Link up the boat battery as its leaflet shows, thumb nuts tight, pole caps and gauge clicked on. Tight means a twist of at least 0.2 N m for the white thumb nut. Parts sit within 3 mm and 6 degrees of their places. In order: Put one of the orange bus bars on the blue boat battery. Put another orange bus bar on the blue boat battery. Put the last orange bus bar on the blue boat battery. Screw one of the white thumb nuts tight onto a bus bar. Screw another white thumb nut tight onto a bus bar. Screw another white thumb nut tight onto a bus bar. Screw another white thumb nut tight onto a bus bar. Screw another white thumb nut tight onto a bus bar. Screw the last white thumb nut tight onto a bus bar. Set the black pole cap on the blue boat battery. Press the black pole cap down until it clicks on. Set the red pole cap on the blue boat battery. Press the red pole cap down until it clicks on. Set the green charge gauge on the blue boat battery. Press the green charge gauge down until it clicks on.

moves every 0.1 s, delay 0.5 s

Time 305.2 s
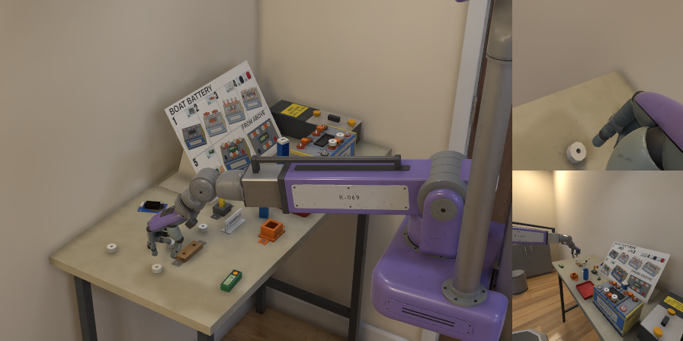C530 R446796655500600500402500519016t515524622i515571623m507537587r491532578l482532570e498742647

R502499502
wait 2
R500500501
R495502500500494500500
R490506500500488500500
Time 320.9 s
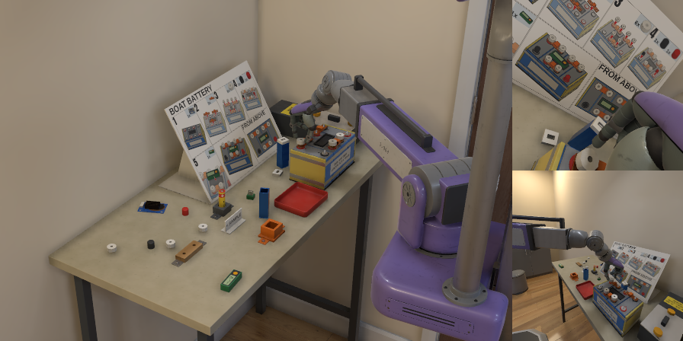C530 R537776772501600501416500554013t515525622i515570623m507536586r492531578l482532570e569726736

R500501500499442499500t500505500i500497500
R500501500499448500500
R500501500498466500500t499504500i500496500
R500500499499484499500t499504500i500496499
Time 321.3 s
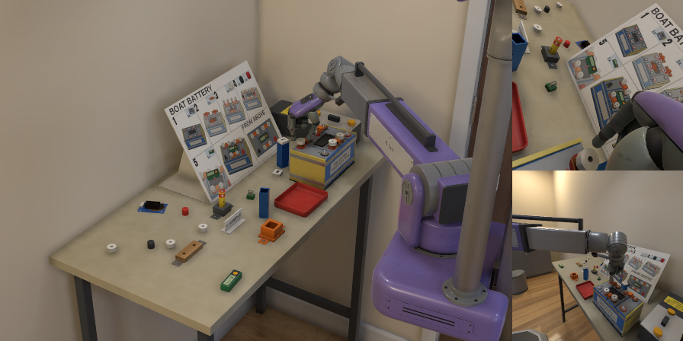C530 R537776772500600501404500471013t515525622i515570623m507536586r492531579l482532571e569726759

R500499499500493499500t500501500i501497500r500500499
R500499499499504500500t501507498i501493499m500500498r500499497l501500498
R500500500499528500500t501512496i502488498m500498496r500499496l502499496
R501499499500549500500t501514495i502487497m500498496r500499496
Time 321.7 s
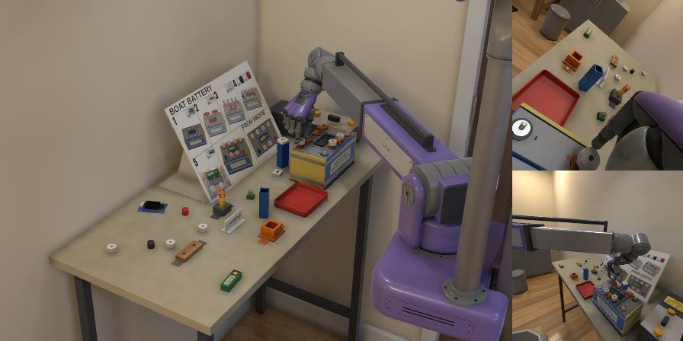C530 R537777773499600500446500416008t516529622i515568623m507536586r492531579l482532571e557727774

R501499499500557501500t502514495i502486497m500498496r500499496l502499496
R501499499500559501500m500498496r500499496l502499496
R500499499501559501500i501486497m500499496r500499496l501499496
R500499499501559500500m500499496r500499496l501499496
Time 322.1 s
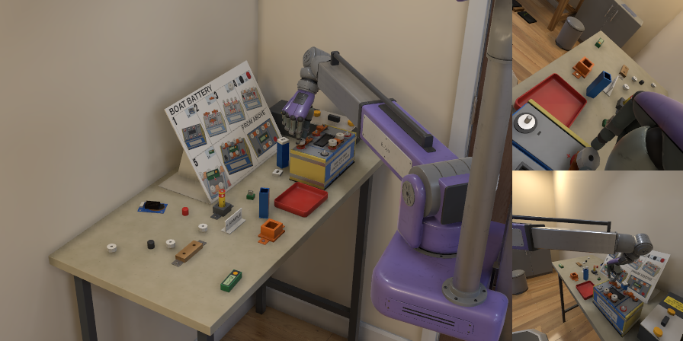C530 R537777773500600500436500423006t515530622i516566623m507536585r492531577l482532569e559727773

R500499499501558500500m500499496r500499496
R500499500502559501500t504514495i502487497m500499496r500499496l501500497
R500499500502557501500m500499496r500499496
R500498500502557500500m500499496r500499496
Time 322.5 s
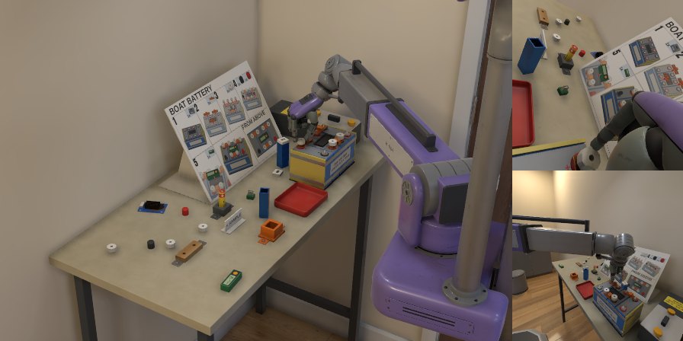C530 R537777773500600499400500500004t514531622i516565623m507533580r492530572l484530563e571727752

R499498500502557499500m500500496r500500496l500501499
R499499500501556499500
R500499500501557500500
R500499499501558499500m500500498r500500497l500501499
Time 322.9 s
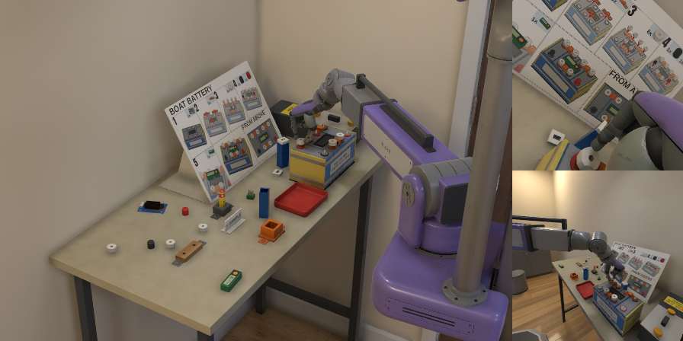C530 R537777773499600499435500576003t515531622i516565623m507532575r492528568l484530559e567727731

R499499499501559499500
R499499500500559499500
R500499500500559499500
R500499500499559499500
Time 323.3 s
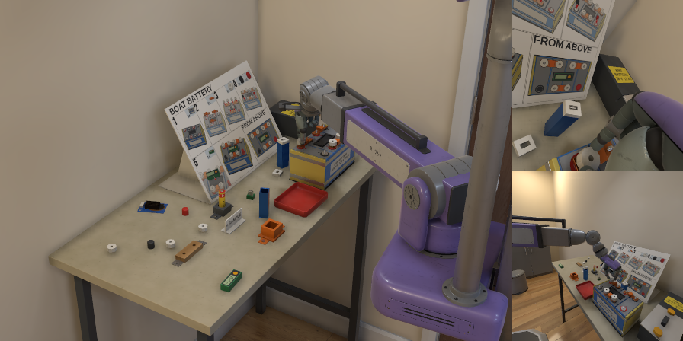C530 R537777773499600500514500599003t515530622i516564623m507532571r492528566l484531558e549727723

R500500501499559499500
R500500501499555499500t503511497i501490498
R500498500499534499500t501504499i500497499
R501497500t501500500i500501500r500500501
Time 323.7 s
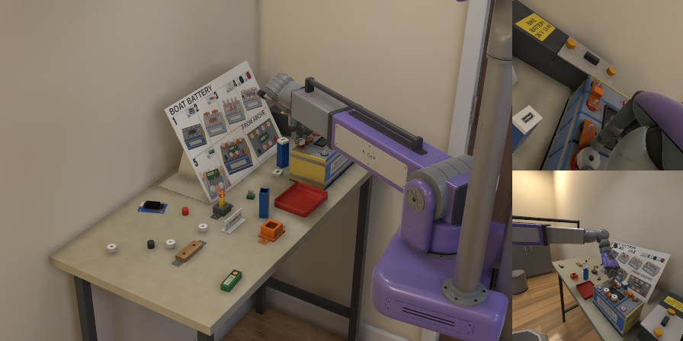C530 R537777772499600501585500553003t515531621i516565623m507532570r492528564l483531556e530727733

Rt500499500r500500501
Rr500500499
Rt500499500i500501500r500500499
Rt501499500
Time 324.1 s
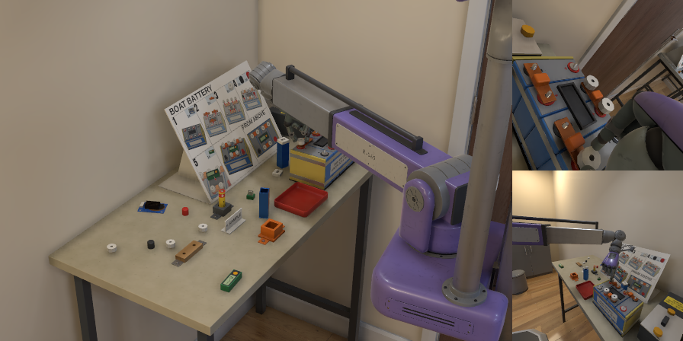C530 R537777772500600500599500484003t514531621i515566623m507532570r492528564l483531556e522727752

R500499500500496500500t501499500
R500498499500476500500
R500497499500455500500t500498500m500500503r500500503l500500502
R501497498500445500500
R501498498501443500500t500498500i500501500r499501506l500499505
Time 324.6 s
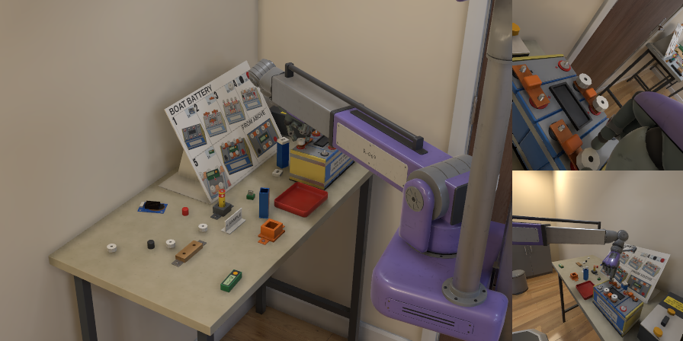C530 R537777773500600500598500482006t515529622i516567623m507532570r493528564l483531556e522727752

R501499499501443500500m500502509r499502508l499501507
R501499499501442500500i499501500m500502508r499502507l499501506
R501499500501442501500i499501500r499502506l499501505
R501498500501443501500m500501503r500501504l500501506
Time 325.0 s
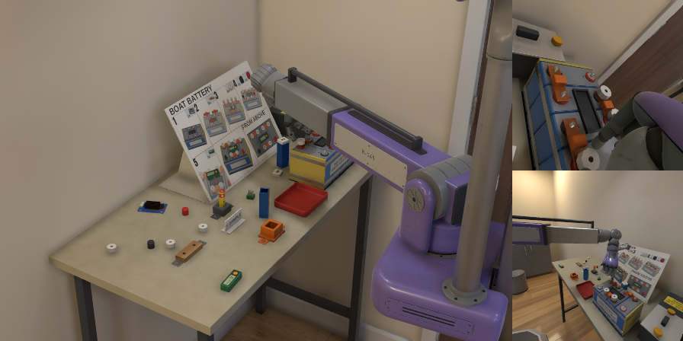C530 R537776773500600499593500537008t515527622i516568623m507532572r493528567l483531558e526726738

R501498500502444501500m499501503r500501503
R501498500501445502500l500500504
R501499500500445501500m500501503l500500502
R501499500501444501500m500501503
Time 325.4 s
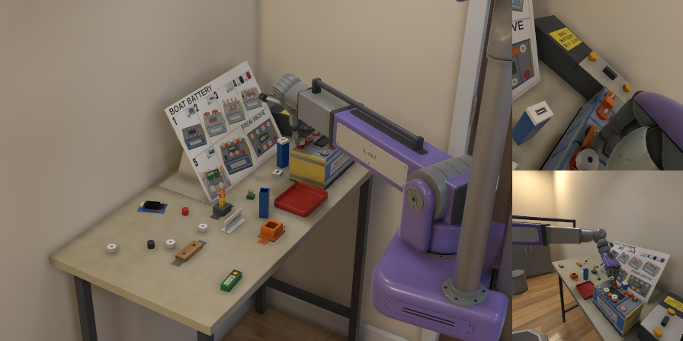C530 R537776773501600499533500595011t515526622i515569623m507534580r491530575l482532565e543726724

R501499500500443502500m500501503
R501499500499442502500m500501503
R500499500499443501500m500501502
R500499500499443501500
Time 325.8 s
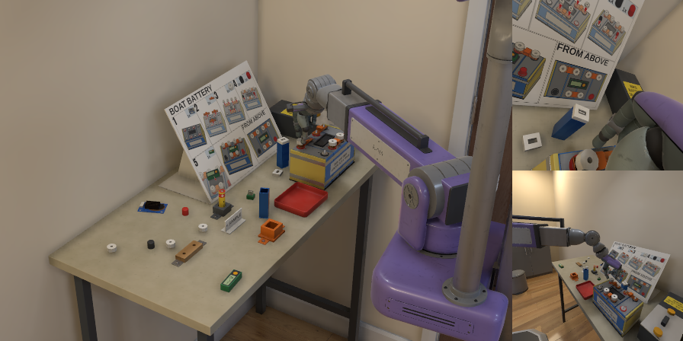C530 R537776773501600500452501588011t515526622i515569623m506535583r491531578l482532570e562726727

R500499500499442501500
R500500500499443500500i500501500
R500501500499441500500t500504500i500498500
R500501500499443499500
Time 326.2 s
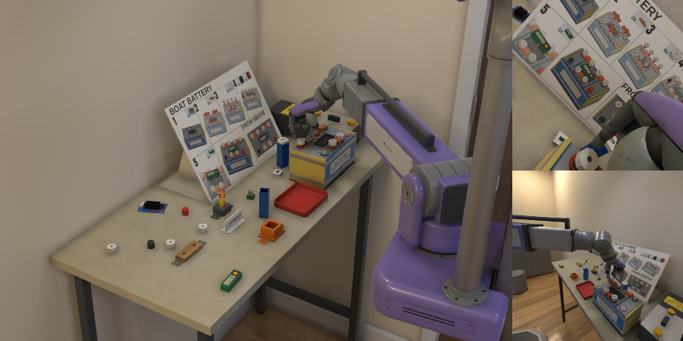C530 R537776772500600501403500523012t515526622i515569623m507536586r491531578l482532570e571726745

R500501499499459499500t500504500
R500500499499479500500t500504500i501497500
R500499499499491500500
Rt500499500i501497500
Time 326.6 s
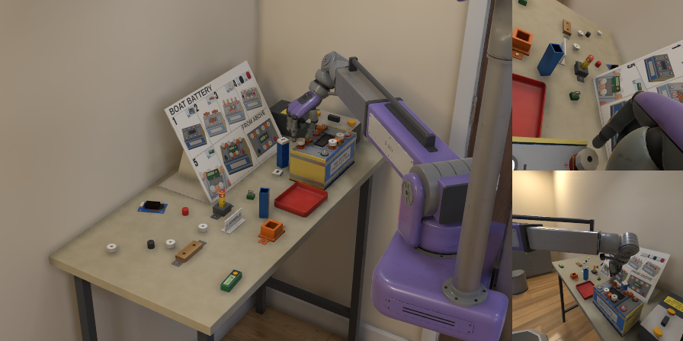C530 R537777773500600501420500440012t515527622i515569623m506536587r491531578l482532570e564726767

R500499499499518500500t500502499i500498500
R500500499500542500500t500508498i500493499m500499498r500499497l501500499
R501499499500555500500t501514496i501489498m500498496r500499496l501499496
R501499499500559501500t502514495i501488497m500498496r500499496l502499496
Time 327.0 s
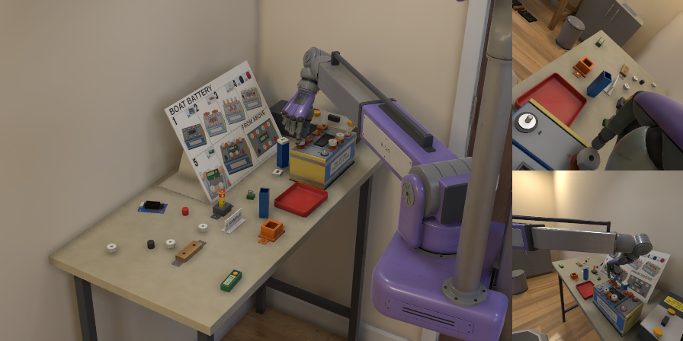C530 R537777773500600500450500414007t515530622i516567623m506536587r491531578l482532570e555727774

R501499499501560501500t503515495i502487497m500498496r500499496l502499496
R500499499501558501500m500498496r500499496l501500496
R500499499501558501500m500498496r500499496l501499496
R500499499501559501500m500499496r500499496l501499496
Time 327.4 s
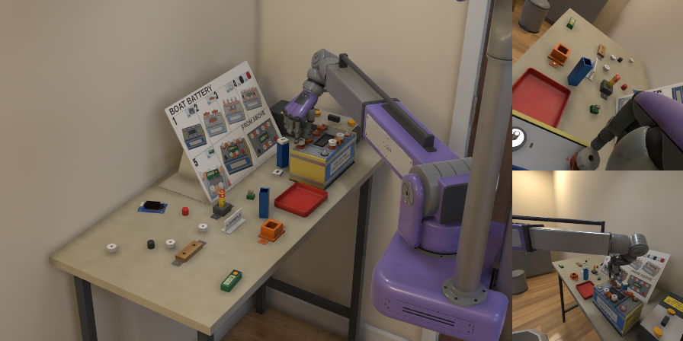C530 R537777773501600499414500448005t514531622i515565623m506535585r492531577l482532568e565727766

R499499500502558500500m500499496r500499496l501500496
R499499500502557500500m500499496r500499496
R500498500502557500500m500499496r500499496
R500499500502556500500m500499496r500500496l500500498
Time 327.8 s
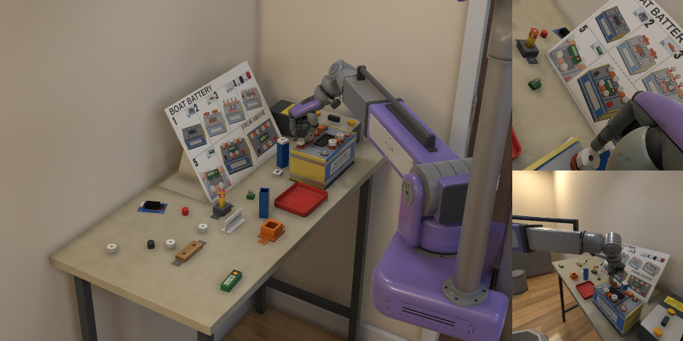C530 R537777773500600499406500534003t514531621i516565623m507533580r492530572l483531563e571727743

R499499500501558500500
R499499500501558499500m500500497r500500497
R499499500501559499500
R499500500500559499500t504515495m500501498r500500497
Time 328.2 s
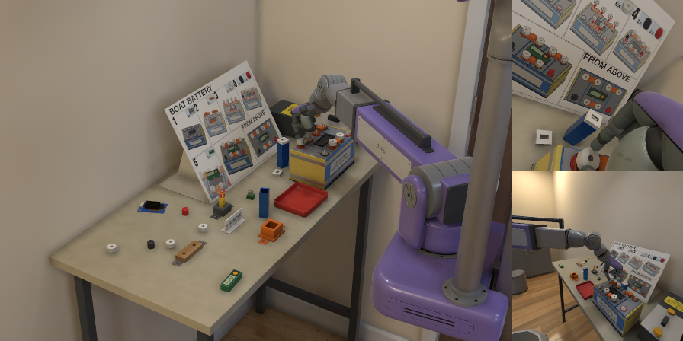C530 R537777773500600500463500593002t515531622i516564623m507532575r492528568l484531559e561727725

R500500500500559499500
R500499500500560499500
R500500501499559499500
R500500501499559499500t503514496m500500499
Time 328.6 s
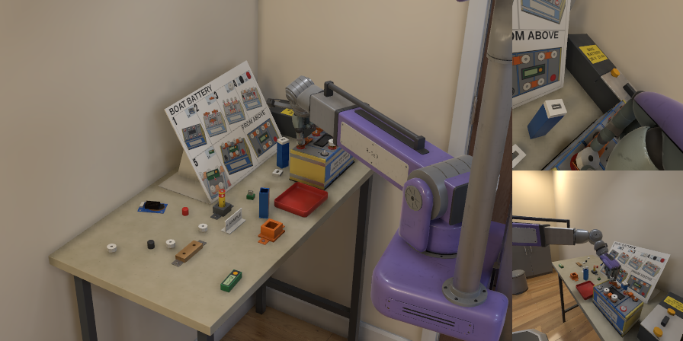C530 R537777772499600500547500589002t514532621i516564623m507532572r492528566l484531557e541727725

R500499501499543499500t502507498i501494499r500500499
R500498501499520500500t501500500i501500500m500500501r500500501l500500501
R501498500t500499500i500501500m500500501r499500500l500500501
Rt501499500r500500499l501500500
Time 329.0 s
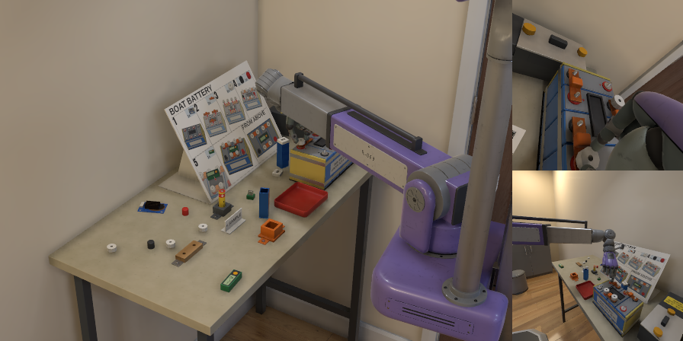C530 R537777772499600500598500520002t515532622i516565623m507532571r492528565l484531556e524727742

Rt501499500r500500499l500500499
Rt501498500i500501500
hold
R500499499500485500500l500500501
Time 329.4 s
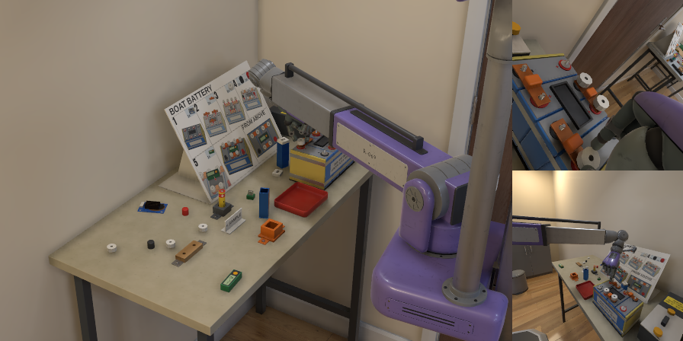C530 R537777772500600500598500482004t514531622i516566623m507532571r492528566l483531557e522726753

R500498499500462499500t500497500i500502500m500501503r500500503l500501504
R501497499501447499500m500502505l500500505
R501498499501442500500i499501500m500502505r500500503
R501498498501442500500m500502509r500500503l500500508
R501499499501442500500m500501506r499502506l500500505
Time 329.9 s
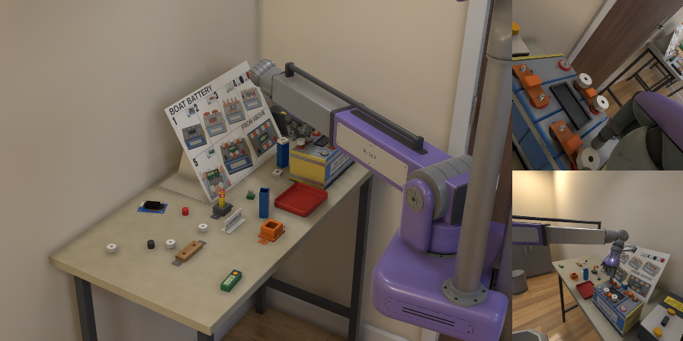C530 R537777773500600499600500490007t515528622i516567623m507532571r492528565l483531556e522726751

R501499499501443500500r499502506
R501498500501442501500i500501500m499501503r499502505l500501502
R501498500501443501500l500501502
R501498500501445501500m500501503r500501503l500502506
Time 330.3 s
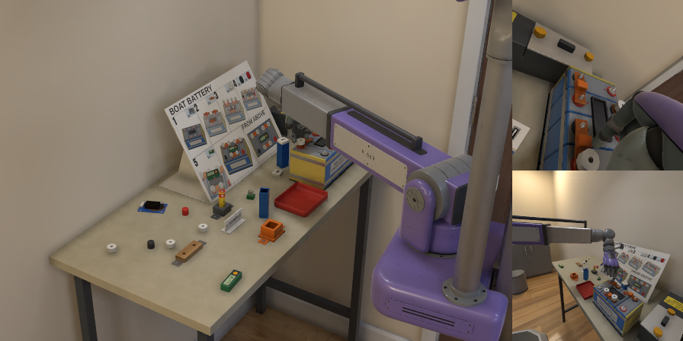C530 R537777773501600499575500566011t515526622i515569623m507534578r492528569l483531561e532726731

R501499500501445502500m500501503
R501499500501444502500l500501502
R501499500500444501500m500500502l500500502
R501499500500443501500
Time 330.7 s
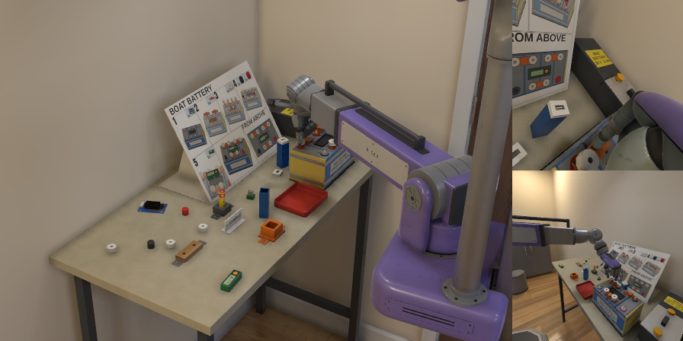C530 R537776773501600500499500600012t515526622i515569623m506536583r491530576l483531566e552726723

R501499500500443501500m500500501
R501499500499442501500
R500499500498442501500
R500499500498443500500
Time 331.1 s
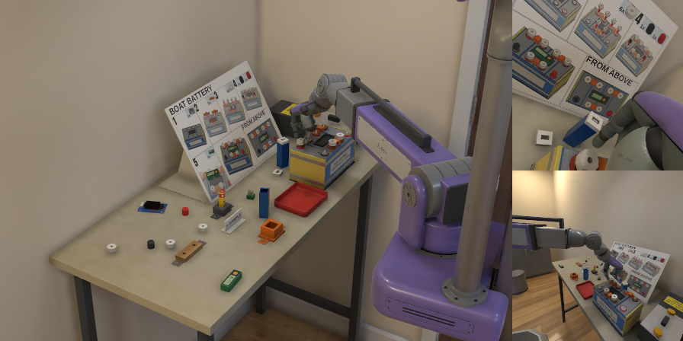C530 R537777772501600500426500567013t515526622i515570623m506536586r491531579l482532569e567726733

R500500500499442500500t500503500i500499500
R500501500499442500500t500505500i500496500
R500501500499451500500i500493499
R500500500499471500500t500504500i500497500
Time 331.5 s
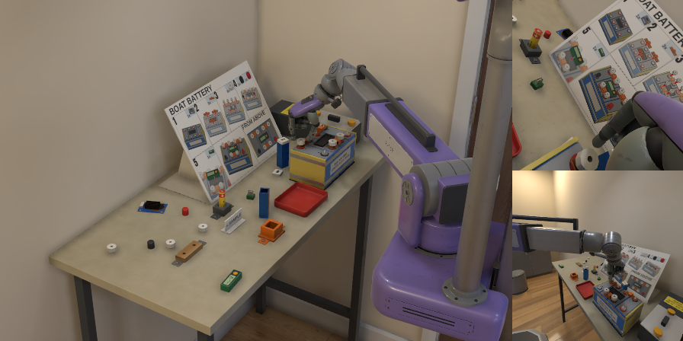C530 R537777772500600501401500488012t515526622i515570623m506536587r491531579l482532570e570726755

R500500499499487499500t500501500i500499500
R501500499500494499500t500505498i501495499m500499498r500500497l500500499
R501500499500508500500t501510496i502489498m500498496r500499496l501499497
R500499499499533500500t501512496i502487498m500498496l501499496
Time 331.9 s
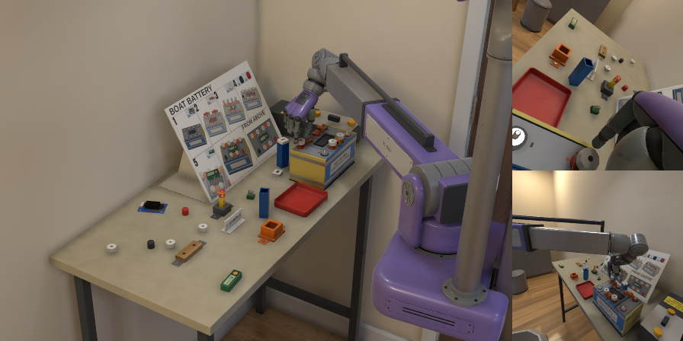C530 R537777773500600501440500420008t515529622i515567623m506536587r491531579l482532570e558727773

R501499499499551500500m500498496r500499496l502499496
R501499499500558501500i501488497m500498496r500499496l502500496
R501500499501559501500t502513496i501488497m500499496r500499496l501500496
R500500499501559500500m500499496r500499496l501499496
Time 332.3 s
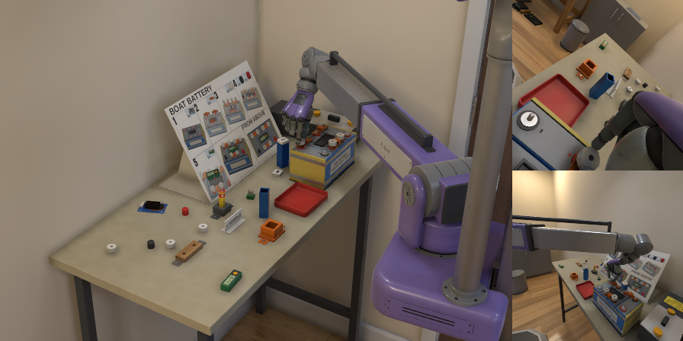C530 R537777773500600500446500416005t515531621i516566623m506535585r491531577l482532569e556727774

R500499500501559500500m500499496r500499496l500499496
R500499500502559501500m500499496r500499496
R500499499502558501500m500499496r500499496l500500498
R500499499502556500500m500499496r500499496l500501498
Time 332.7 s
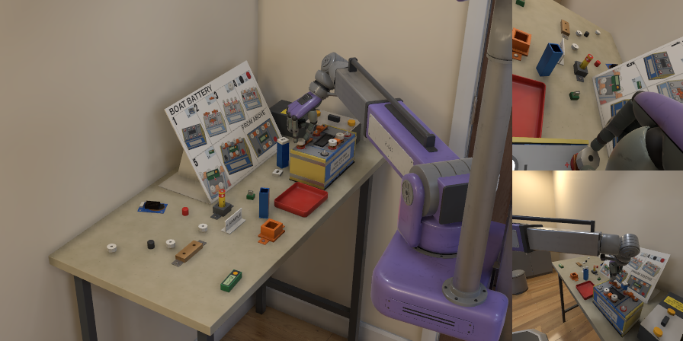C530 R537777773500600499402500482003t514531621i515565622m506533580r492530573l484531563e570727757

R499499500502556500500
R499499500502557500500t502513496m500500497r500500496l500501499
R500499500501557500500
R500500500501557499500t502511497i501491498m500501498
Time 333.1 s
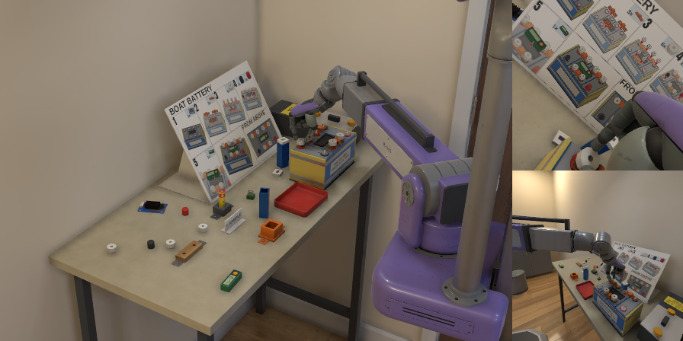C530 R537777773500600499423500564003t515531621i515565622m507532576r492529569l483530559e569727734

R499500500501559499500t502507498i501495499m500501501r500501499l501500502
R499500500501559499500m500501503r500501501l501500504
R500500500500559499500
R500500500499558499500t503508498i501492499m500500503r500501501l500500504
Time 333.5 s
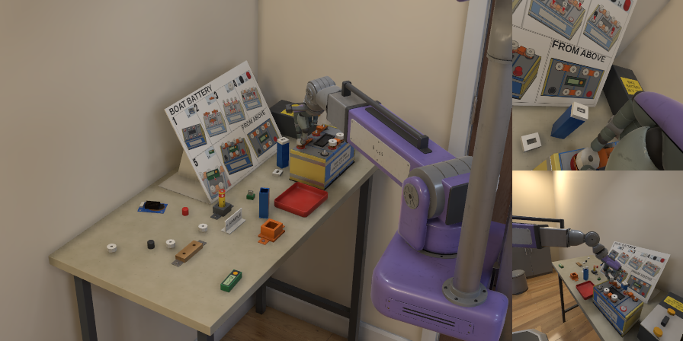C530 R537777772499600500496500600002t515531621i515564622m507532572r492528566l483531557e553727723

R500499501499559499500t503510497i501491498m500500501l500500502
R500500501499560499500t502511497i501489498r500500498l500500501
R500500501499551499500t502507498i501493499m500500499
R500499501499529499500t500502500i500499500r500500499
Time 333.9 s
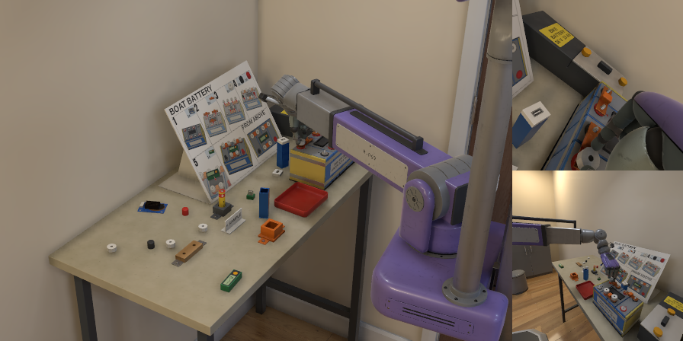C530 R537777772499600501574500567004t515531622i516565622m507533574r492529567l483531559e533727730

R501498500t500499500i500501500m500499500r500500501
Rt501499500m500500501
R500499500t501499500i500501500
Rt501499500i500502500r500500499
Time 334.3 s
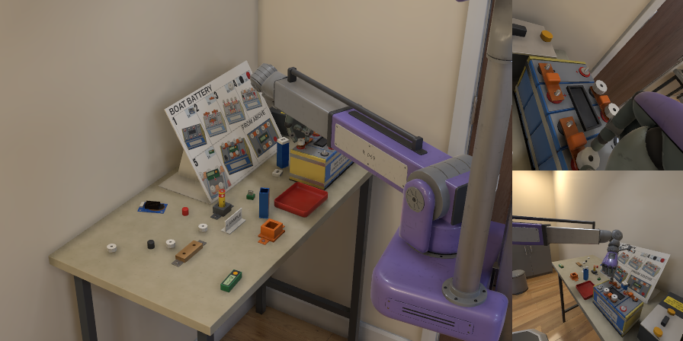C530 R537777772500600501599500490003t515531621i515565623m507533575r492529568l483531560e522727750

Rt501498500i500502500r500500499
R501499499500499500500m500500499
R501498499500481500500t500497500m500501503r500500503l500500502
R500497499500458500500r499500504l499501504
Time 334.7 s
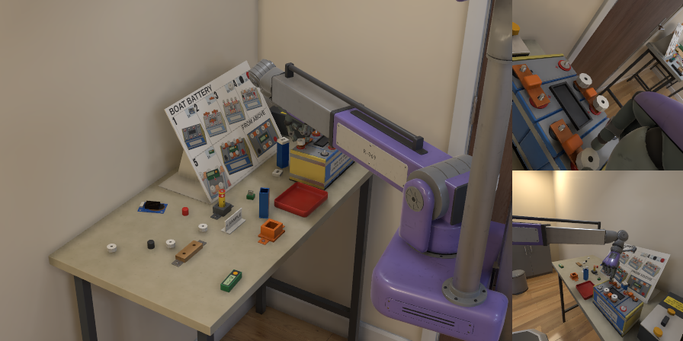C530 R537777773500600500598500482006t514529622i515567623m507533575r492529569l483531560e522727753

R500497498500446500500i500501500r499500505l499501505
R501498499501442500500m500501503r499502506l500501506
R501498499501442500500m500501503r500501503l500501502
R501498499501442500500m500502507r500501503l500501502
